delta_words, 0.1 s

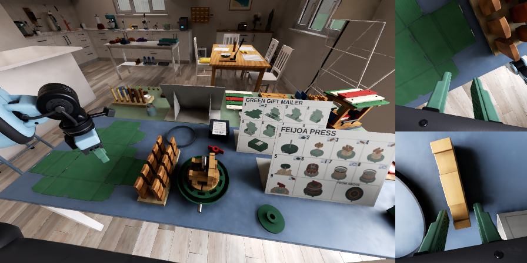R 760 553 162, -1 100 -8, -100 0 5, 38. L -325 365 280, 0 100 0, 65 0 -76, 31. Base. Camera 585, 0 67 74, 100 0 0

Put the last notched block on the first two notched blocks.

R right 1 down 3 tipaway 0 L right 0
